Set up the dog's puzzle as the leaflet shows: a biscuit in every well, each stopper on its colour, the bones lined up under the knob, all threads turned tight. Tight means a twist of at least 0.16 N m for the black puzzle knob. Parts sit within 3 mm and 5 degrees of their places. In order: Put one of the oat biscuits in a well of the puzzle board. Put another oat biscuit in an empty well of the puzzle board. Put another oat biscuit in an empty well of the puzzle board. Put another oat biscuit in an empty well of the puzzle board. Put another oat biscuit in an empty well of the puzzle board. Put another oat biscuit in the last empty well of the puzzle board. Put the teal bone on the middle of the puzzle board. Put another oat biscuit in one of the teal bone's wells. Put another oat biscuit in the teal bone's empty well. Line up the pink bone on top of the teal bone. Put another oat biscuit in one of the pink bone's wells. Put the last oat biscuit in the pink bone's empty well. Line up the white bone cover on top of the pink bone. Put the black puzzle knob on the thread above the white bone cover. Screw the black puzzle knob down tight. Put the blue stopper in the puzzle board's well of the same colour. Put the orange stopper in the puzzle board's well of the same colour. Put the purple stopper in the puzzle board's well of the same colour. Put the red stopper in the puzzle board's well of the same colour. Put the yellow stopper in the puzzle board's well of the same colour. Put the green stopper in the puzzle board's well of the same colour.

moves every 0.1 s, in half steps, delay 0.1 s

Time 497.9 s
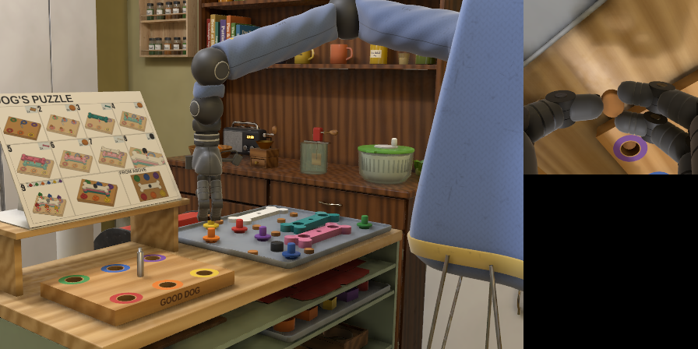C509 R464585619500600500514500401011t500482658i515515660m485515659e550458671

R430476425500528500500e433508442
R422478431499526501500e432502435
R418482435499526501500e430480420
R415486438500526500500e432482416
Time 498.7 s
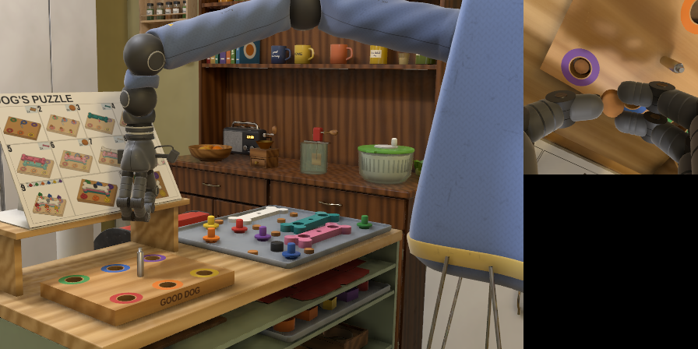C509 R432582594501600500479500402011t500482658i515515660m485515659e521461640

R460554472501512501500
R474562480501508501500e472552469
R483564486500504503500e480550480
R493554493500502503500e487538487
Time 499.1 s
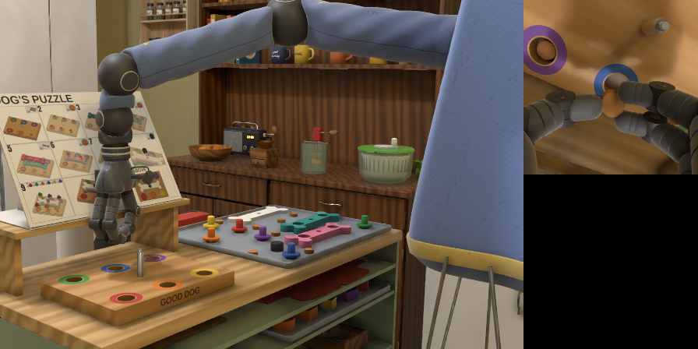C509 R423595588501600500471500404011t500482658i515515660m485515659e515471633

R500540497e491530492
R501518499e497520500
R501504499
hold
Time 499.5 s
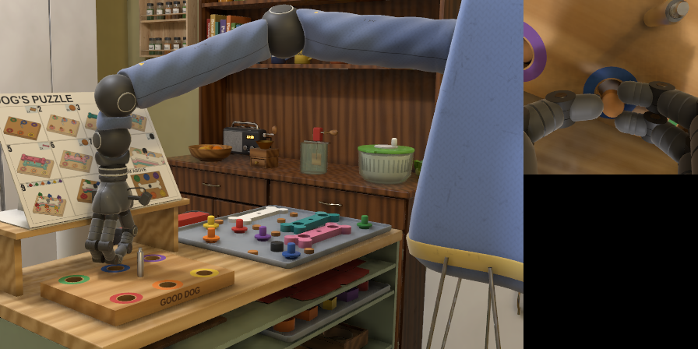C509 R423602588500600500470500405011t500482658i515515660m485515659e514474633

hold
R500510497
R500520497
R503516497
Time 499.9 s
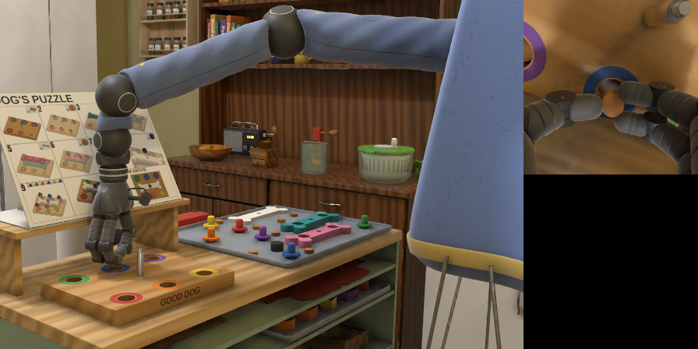C509 R423604588500600500470500405011t500482658i515515660m485515659e514476632

hold
hold
hold
R500498497
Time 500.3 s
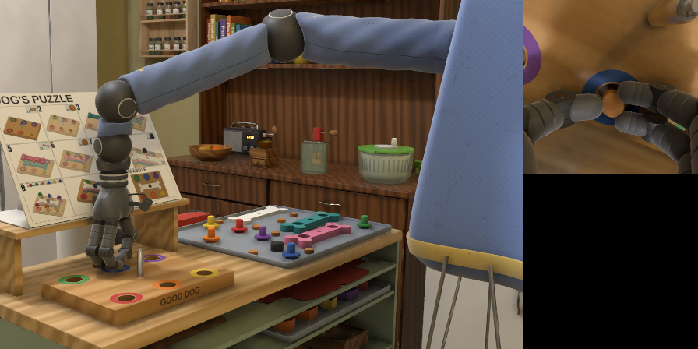C509 R423605588500600500470500405011t500482658i515515660m485515659e514477633

Rt500503499i500496498
Rt500501500i500499500m500499500
R501498499500498500500t500499500i500501500m500501500
Rt500498500i500502500m500502500
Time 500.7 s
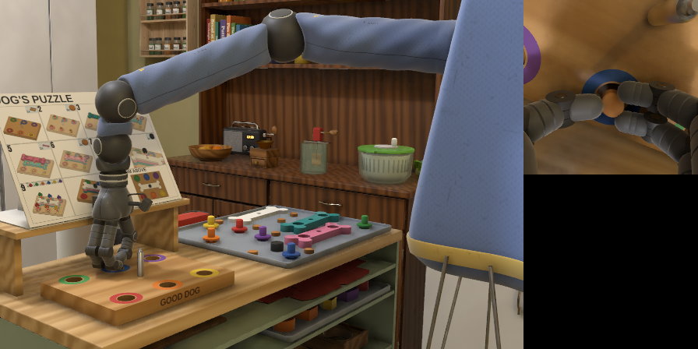C509 R423605588500600500471500404013t500481658i515516660m485516660e514477633

Rt500496500i500503500m500504500
Rt500495500i500504500m500505500
Rt500492500i500510500m500509500
Rt500495500i500508500
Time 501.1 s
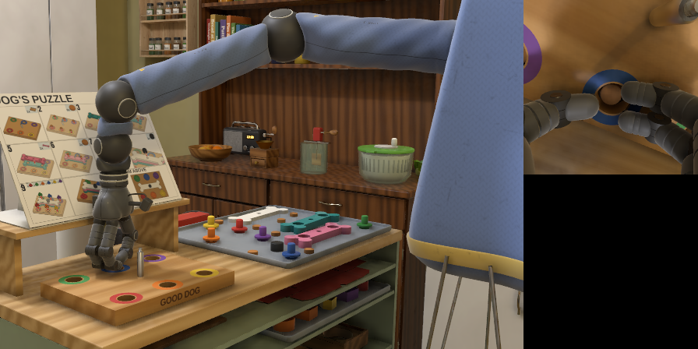C509 R423605588500600500471500404023t500475658i515521660m485521659e514477633

Rt500497500
hold
Rm500501501
R501494496
R503472497
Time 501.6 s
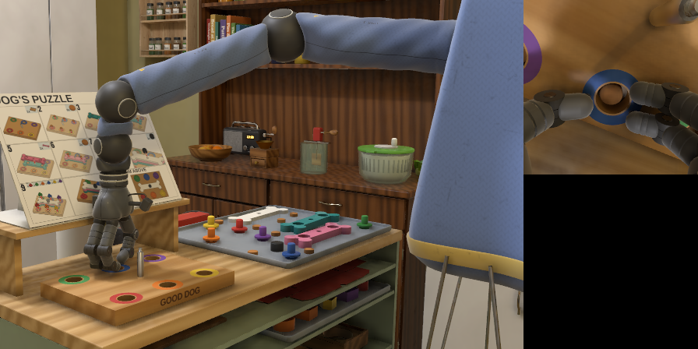C509 R423605588500600500471500404032t500472658i515526660m485526660e514477633

R508450503
R527436515501496501500
R547436529500492500500
R570454543501488499500e547458561
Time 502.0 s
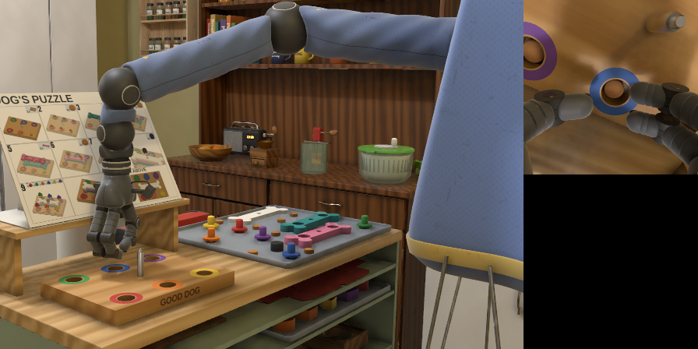C509 R428593591499600500474500404032t500472658i515526660m485526660e519468640

R585474556500484497500e557464570
R594492562499484499500e565480582
R595502563499484499500e568492582
R594508562500484497500e567492572
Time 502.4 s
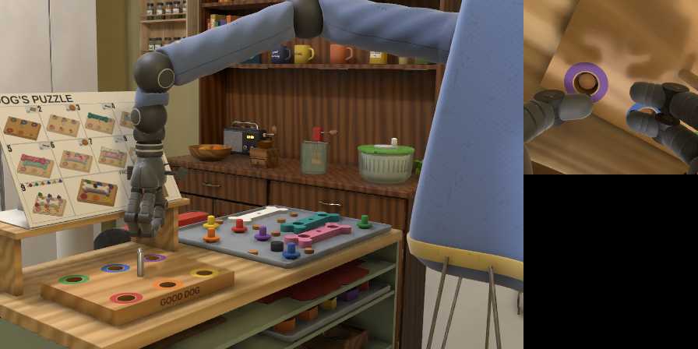C509 R445590603499600500484500401032t500472658i515526660m485526660e534462657

R591510562500484497500e568494568
R587508566501484499500e571496568
R584508572500482497500e574496565
R580508579500482497500e575496560
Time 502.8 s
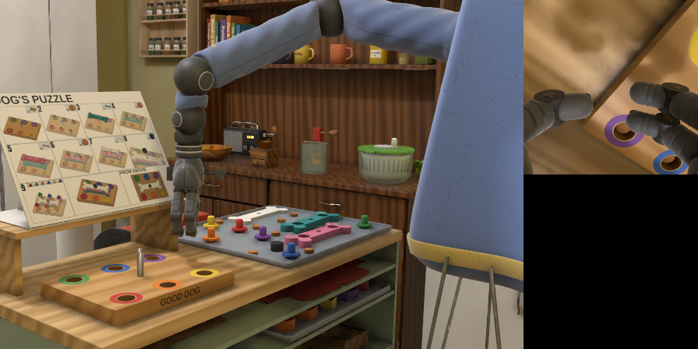C509 R464593617499600500496500400032t500472658i515526660m485526660e550460672

R575508583499484499500e578498558
R570508586500484500500e579496553
R568508587501484499500
R564506589501484499500
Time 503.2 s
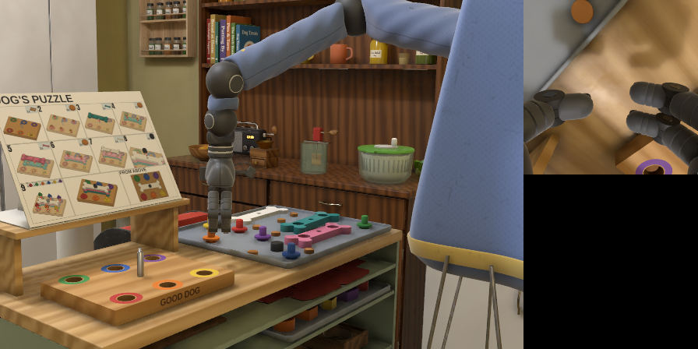C509 R482595638499600500510500401032t500472658i515526660m485526660e567458683

R561508592501482499500
R557508593500482500500e574500536
R556508592500484500500e568500531
R553506594501484499500e572508532
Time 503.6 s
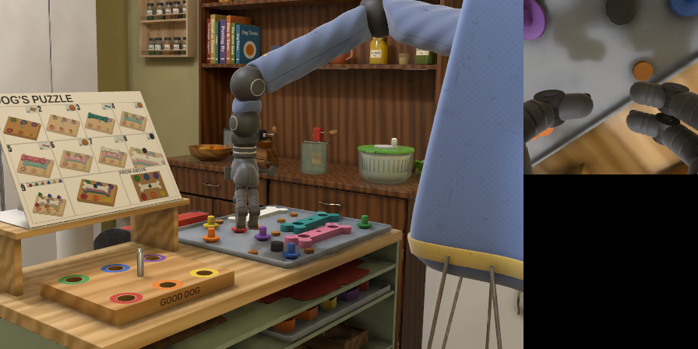C509 R493597656499600500522500402032t500472658i515526660m485526660e584458692

R553506594501484499500e577534536
R553508597501484499500e578538535
R550508597500484500500e568522525
R540506587500486500500e555516518
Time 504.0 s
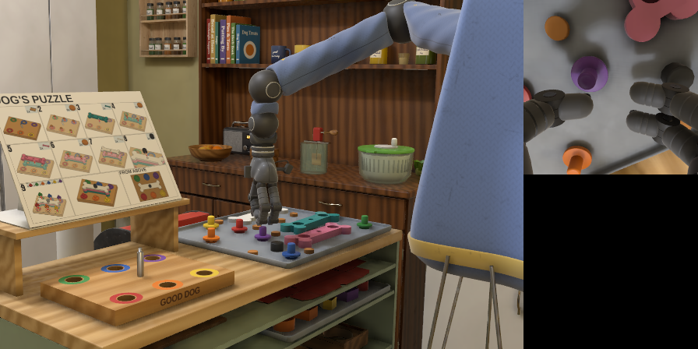C509 R506600680500600499535499406032t500472658i515526660m485526660e601463699

R534502573503488500500e550532518
R524500549503492500500e534532514
R513500527
R504498510
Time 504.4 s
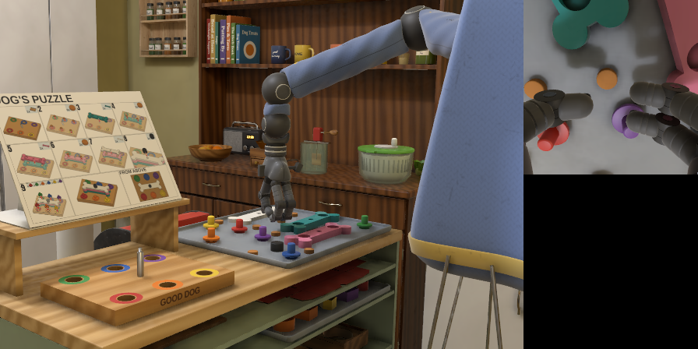C509 R511601692500600499541500409032t500472658i515526660m485526660e609467701

hold
R501496496
hold
hold
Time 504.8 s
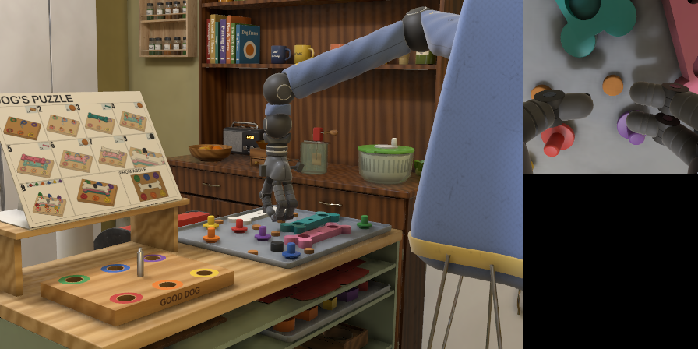C509 R511601693500600500541500409032t500472658i515526660m485526660e609467702

hold
R500514497
R500530497
R500540497
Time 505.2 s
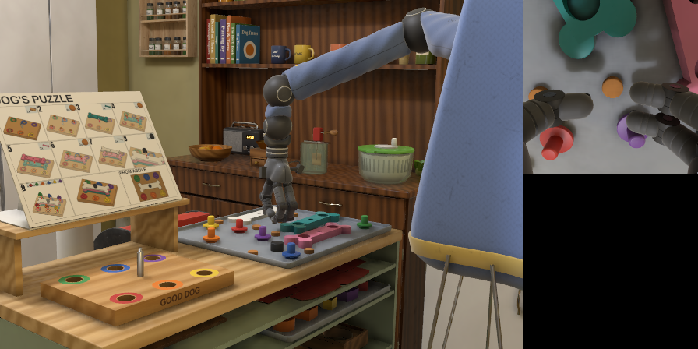C509 R511604693500600500541500409032t500472658i515526660m485526660e608469702

R500538497
R500532497
R501524496t500504501i500496500m500495500
R501512496t500505501i500495500
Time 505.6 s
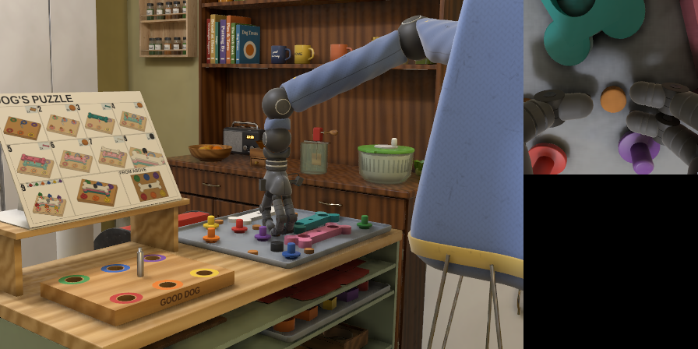C509 R511612693500600500541500409030t500473658i515526660m485525660e607474702

R500504497t500505500i500495500m500495500
Ri500495500m500495500
Rt500503500i500495500m500495500
Ri500495500m500495500
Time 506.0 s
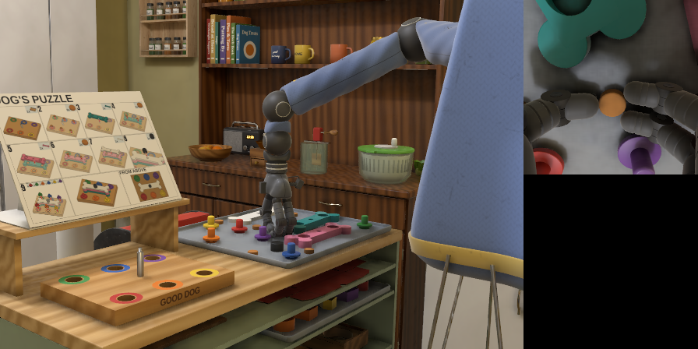C509 R511613693500600500541500409019t500478658i515519660m485519660e607474702

Rt500503500i500495500m500495500
Rt500499500i500501500m500495500
R500500497500498500500t500499500i500499500m500500501
Rt500501499i500499499m500500499
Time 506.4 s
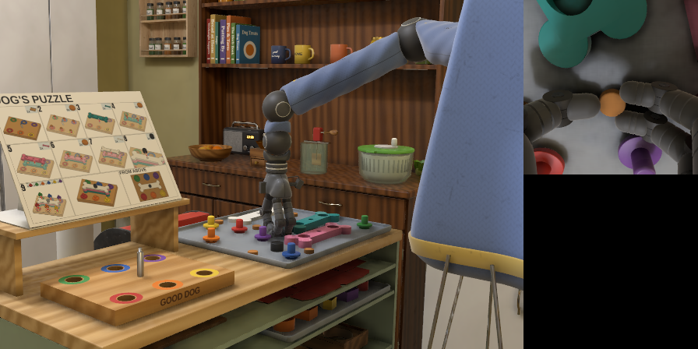C509 R511613693500600500541500409016t500478658i515518660m485515660e607474702

Rt500504498i500497499m500499499
Rt500505498i500496499m500498499
hold
R503494497t500504499i500496499m500497499
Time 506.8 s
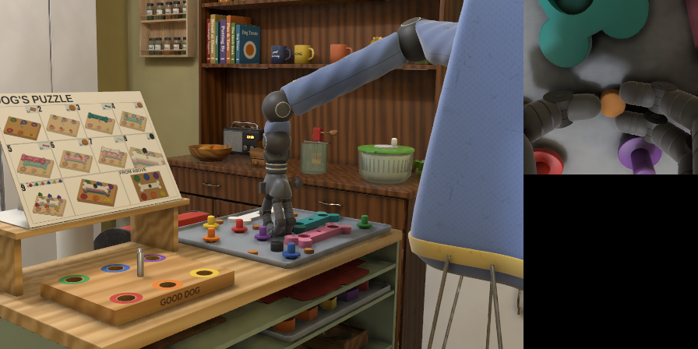C509 R511613693500600500542500409014t500480658i515517659m485515659e606474702

R501476496e501486499
R499452493t500504499i500495499m500496499
R493432479
R487430462501502499500
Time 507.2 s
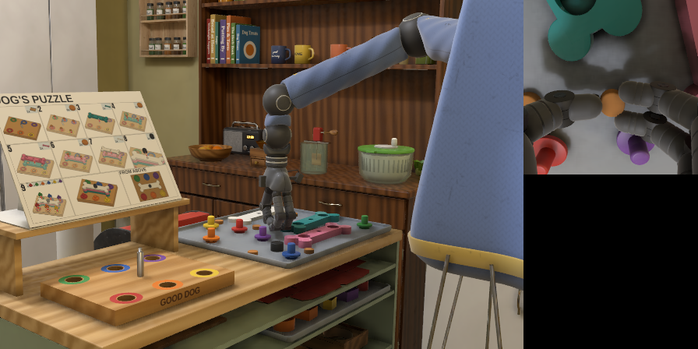C509 R511605691499600500542500409012t500481658i515516660m485514660e608469702

R476440439
R466458418e458478486
R460476407499502499500e443488483
R459488403499504499500e436500482
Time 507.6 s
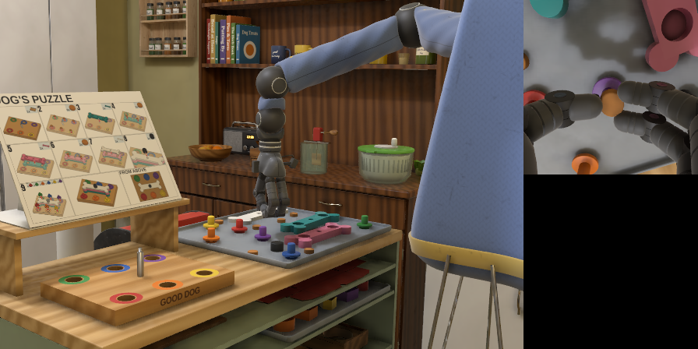C509 R504595676500600500540500408012t500481658i515515660m485514660e600464699

R458498400e436506482
R461502400500502500500e433510479
R458500400500502500500e429508475
R458498400500504500500t500505498i500495497m500496498e431508474
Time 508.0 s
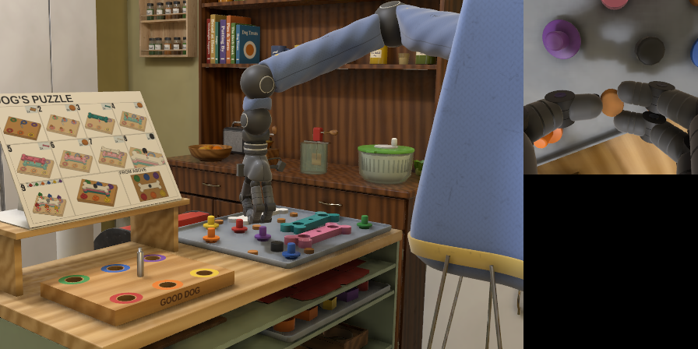C509 R493596652500600501538500407011t500481658i515515660m485514660e585464694

R460500398e432508472
R460500401499502501500e431510468
R460502401e429508464
R460500401500502500500
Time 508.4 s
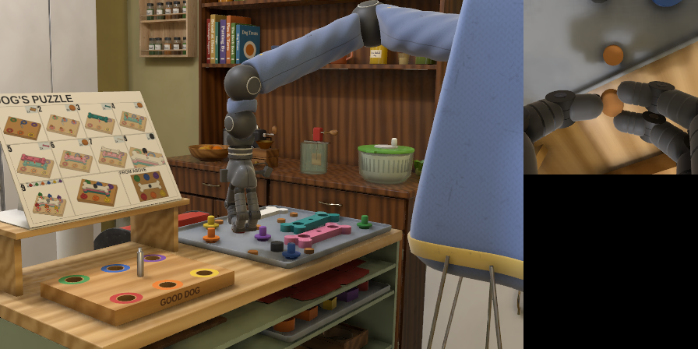C509 R486597634500600500536500407011t500481658i515515660m485514660e569465686

R458500400500502500500
R458500400499504501500
R458502400e429514452
R458500403500502500500e428512448
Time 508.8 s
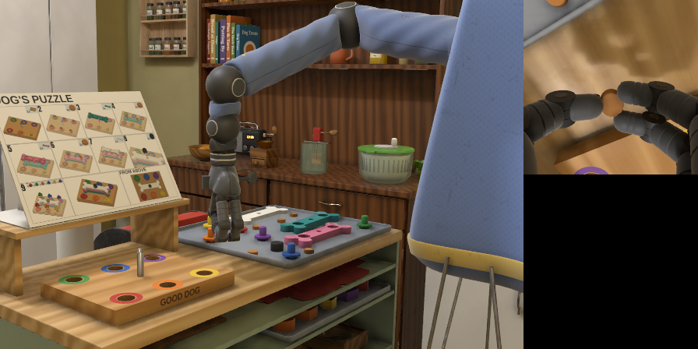C509 R477597612500600500534500406011t500482658i515515660m485514660e552467676

R458500400500502500500e428512442
R460502398e432514441
R460500401499502501500e433514437
R460500401499504501500
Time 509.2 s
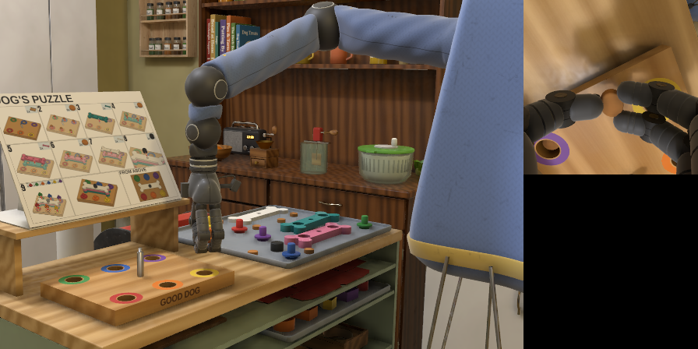C509 R466598589500600500532500405010t500482658i515515660m485514660e537469662

R460500401t500504499m500496498
R458502400500502500500
R460502404e439512423
R464506411501502501500
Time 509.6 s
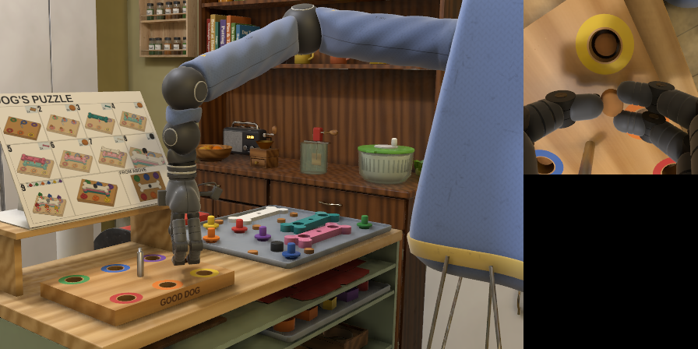C509 R457599568501600500531500405010t500482658i515515660m485514660e523472646

R476512436500502503500
R487522462
R494514486
hold
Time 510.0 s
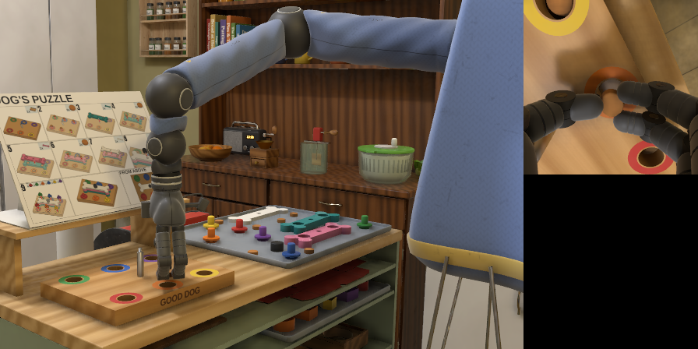C509 R454602561500600500530500405010t500482658i515515660m485514660e518475639

R501498499
hold
R500500497
R500510497
